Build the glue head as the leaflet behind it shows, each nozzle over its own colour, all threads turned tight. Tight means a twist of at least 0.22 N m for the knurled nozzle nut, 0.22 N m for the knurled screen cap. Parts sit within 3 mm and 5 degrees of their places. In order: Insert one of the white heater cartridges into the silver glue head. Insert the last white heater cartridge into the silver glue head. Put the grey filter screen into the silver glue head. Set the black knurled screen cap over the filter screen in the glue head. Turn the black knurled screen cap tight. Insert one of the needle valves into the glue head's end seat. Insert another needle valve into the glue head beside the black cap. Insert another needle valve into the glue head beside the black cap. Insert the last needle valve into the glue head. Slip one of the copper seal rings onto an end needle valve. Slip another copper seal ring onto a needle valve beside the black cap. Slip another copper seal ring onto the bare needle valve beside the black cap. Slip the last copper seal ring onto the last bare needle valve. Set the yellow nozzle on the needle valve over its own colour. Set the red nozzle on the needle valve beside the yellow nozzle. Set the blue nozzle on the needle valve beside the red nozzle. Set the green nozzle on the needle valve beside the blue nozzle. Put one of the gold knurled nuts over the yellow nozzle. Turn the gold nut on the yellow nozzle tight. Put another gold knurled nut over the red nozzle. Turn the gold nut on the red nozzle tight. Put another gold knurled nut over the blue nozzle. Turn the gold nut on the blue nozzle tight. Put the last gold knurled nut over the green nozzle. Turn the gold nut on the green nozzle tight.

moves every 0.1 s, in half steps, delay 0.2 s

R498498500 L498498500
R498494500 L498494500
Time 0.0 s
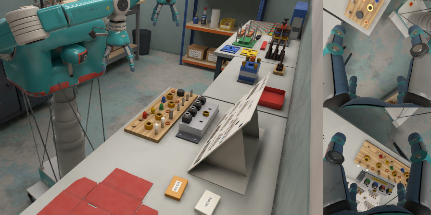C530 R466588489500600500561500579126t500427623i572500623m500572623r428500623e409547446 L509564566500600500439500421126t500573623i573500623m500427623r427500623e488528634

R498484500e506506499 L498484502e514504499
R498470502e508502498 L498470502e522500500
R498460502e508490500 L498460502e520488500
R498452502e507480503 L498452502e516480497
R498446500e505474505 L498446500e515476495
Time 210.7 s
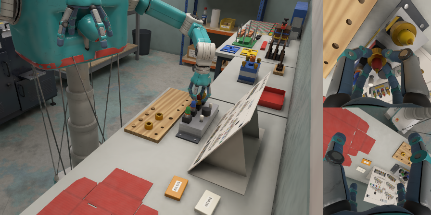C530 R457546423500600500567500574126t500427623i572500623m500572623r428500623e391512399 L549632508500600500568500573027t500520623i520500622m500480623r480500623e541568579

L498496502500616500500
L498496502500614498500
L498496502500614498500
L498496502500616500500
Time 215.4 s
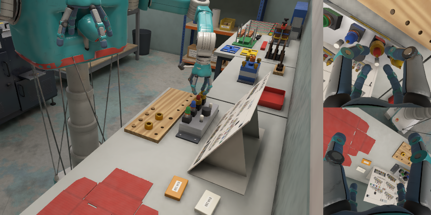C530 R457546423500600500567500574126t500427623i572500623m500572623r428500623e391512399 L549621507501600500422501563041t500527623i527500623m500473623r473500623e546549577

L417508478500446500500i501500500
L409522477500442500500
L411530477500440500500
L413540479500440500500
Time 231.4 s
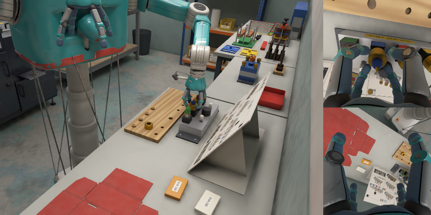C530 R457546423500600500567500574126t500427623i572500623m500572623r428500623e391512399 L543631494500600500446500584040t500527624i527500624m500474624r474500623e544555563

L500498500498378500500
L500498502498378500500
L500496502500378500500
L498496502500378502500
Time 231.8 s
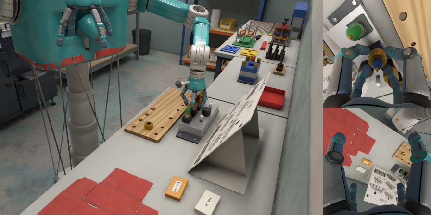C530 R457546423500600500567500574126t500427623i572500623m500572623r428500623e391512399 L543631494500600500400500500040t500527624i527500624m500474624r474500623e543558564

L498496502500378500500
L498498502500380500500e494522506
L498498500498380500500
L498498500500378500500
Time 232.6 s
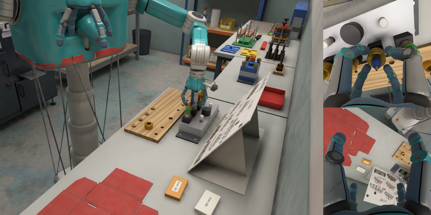C530 R457546423500600500567500574126t500427623i572500623m500572623r428500623e391512399 L543631494500600500522500403040t500527624i527500624m500474624r474500623e541566565

L498498500498378500500
L498498500500378500500
L498496500500378500500
L500496502500378500500
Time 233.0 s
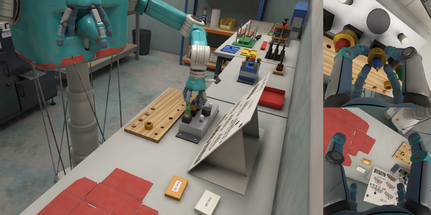C530 R457546423500600500567500574126t500427623i572500623m500572623r428500623e391512399 L543632494500600500590500456040t500527624i527500624m500474624r474500623e540570566

L498496502498380500500
L498498502500380500500t500495500i496500500m500505500r504500500
L498498500500378502500t500493500i494500500m500507500r506500500
L500498500500384502500e482532499
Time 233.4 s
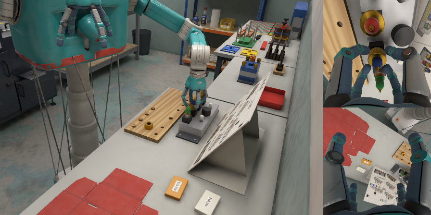C530 R457546423500600500567500574126t500427623i572500623m500572623r428500623e391512399 L543631494500600500590500543038t500526624i526500624m500475624r474500623e538574566

L500496500500424500500t500498499i494500499m500507499r506500499
L498496500500470500500i498500499m500502499r506500500
Lt500494498i494500498m500507497r505500498
Lt500487495i485500494m500515493r514500494
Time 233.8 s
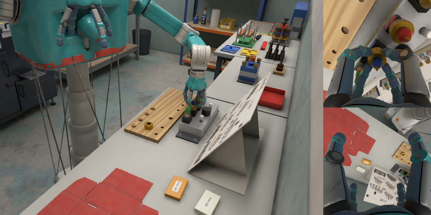C530 R457546423500600500567500574126t500427623i572500623m500572623r428500623e391512399 L543631494500600500553500585031t500523624i522500624m500479624r479500624e535579566

Lt500485494i481500491m500519491r517500491
hold
Li483500492
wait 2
L500494500500550498500
L498496500500600498500
L498496500500620500500
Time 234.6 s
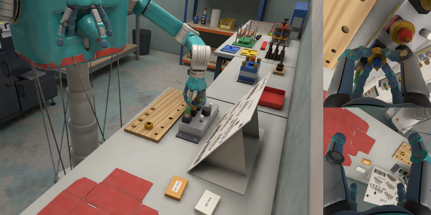C530 R457546423500600500567500574126t500427623i572500623m500572623r428500623e391512399 L543632494500600500556500583028t500521624i521500623m500480624r480500623e536578566

L500496500500620500500t500486493i481500491m500519490r517500491
L500496500500620500500t500485493m500520490r518500491
L500496502498620498500i480500490m500521489r519500490
L500496500498622500500t500484492i478500489m500522488r520500489
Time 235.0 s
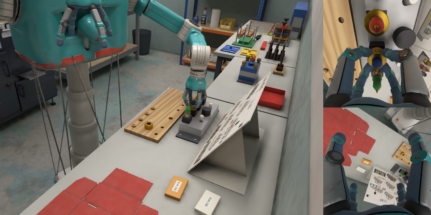C530 R457546423500600500567500574126t500427623i572500623m500572623r428500623e391512399 L543632494500600500600500510027t500521623i521500623m500480623r480500623e539572566

L500496500500622500500t500483492i477500488m500524487r521500488
L500494500500622498500r522500488
L500494500500622498500
L500496500500622498500i477500487
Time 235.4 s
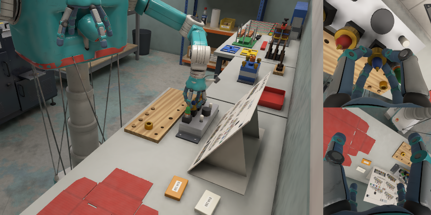C530 R457546423500600500567500574126t500427623i572500623m500572623r428500623e391512399 L543632494499600500570500429027t500520623i521500623m500480623r480500623e541567566

L500496500500622500500
L500494500500622500500
L500494498500620500500
L500494498498622500500
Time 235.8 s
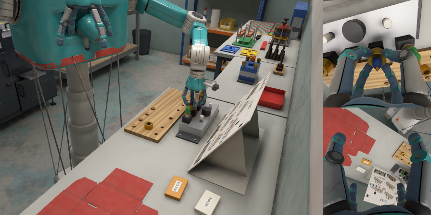C530 R457546423500600500567500574126t500427623i572500623m500572623r428500623e391512399 L543632494500600500488500401027t500520623i521500623m500480623r480500623e542563565

L500494498498622500500
L498494498500622498500
L498494498500622498500
L498494498500622500500
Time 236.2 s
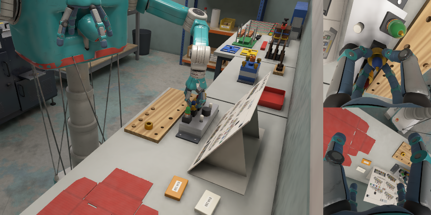C530 R457546423500600500567500574126t500427623i572500623m500572623r428500623e391512399 L543632494500600500415500447027t500520623i520500623m500480623r480500623e543560564

L498494498500622500500
L498496498498620500500
L498494500498622500500t500487494i483500492m500519491r517500492
L498494500500622500500t500495499i494500498m500507498r506500498
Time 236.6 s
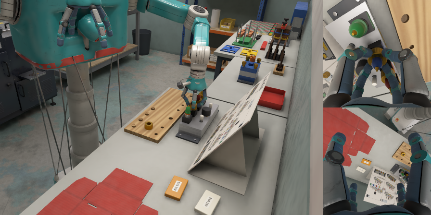C530 R457546423500600500567500574126t500427623i572500623m500572623r428500623e391512399 L543632494500600500406500533027t500520623i520500623m500480623r480500623e544557564

L498496500500614500500t500501500i501500500m500499500r499500500
L498496500500572500500t500502500i502500500m500498500r498500500
L498496500500528498500t500503499i503500499m500497499r497500499
Lt500503499i504500499m500496499r496500499
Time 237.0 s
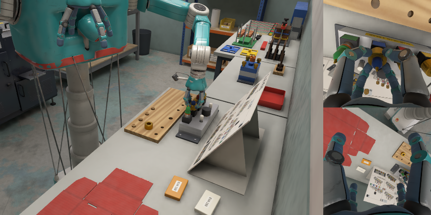C530 R457546423500600500567500574126t500427623i572500623m500572623r428500623e391512399 L543632494500600500461500592030t500522624i522500623m500479624r478500623e544555563

L498498502500500500500t500504499i504500500m500495500r496500500
L498498502500494500500t500502500i502500500m500496500
L500498502500454500500m500498500
L500498502500408500500
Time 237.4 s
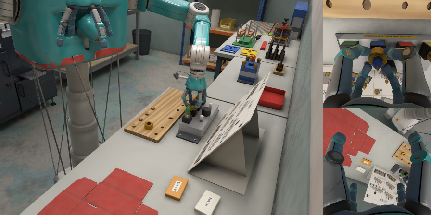C530 R457546423500600500567500574126t500427623i572500623m500572623r428500623e391512399 L543631494500600500466500594037t500526623i525500623m500475623r475500623e544555563

L498498502500384502500
L498496500500380502500
L498496500500378500500
L498498502500378500500
